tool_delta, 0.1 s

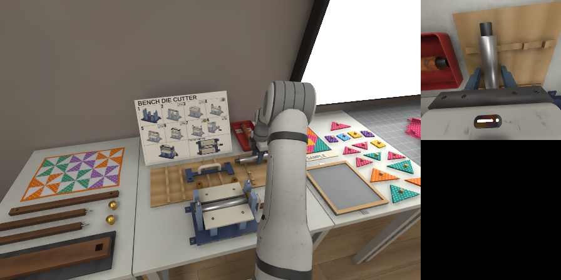R 216 672 686, 0 100 1, 22 1 -98, 45. Base. Camera 1500, 0 63 77, 100 0 0

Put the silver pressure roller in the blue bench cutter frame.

R500501499500500500460
